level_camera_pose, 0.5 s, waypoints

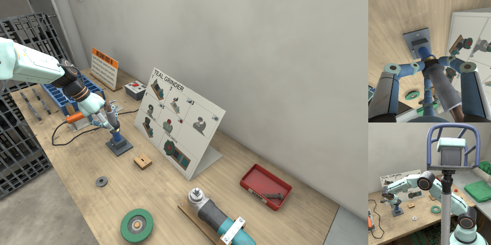R -291 536 597, 42 91 3, 91 -42 7, 38, tips 0 -19 141, 28 12 145, -29 12 145. Base. Camera 664, 1 66 75, 100 -1 0
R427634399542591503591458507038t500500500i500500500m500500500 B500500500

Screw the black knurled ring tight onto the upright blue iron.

R428634401533591475572458445024t500504499i485496494m514494494
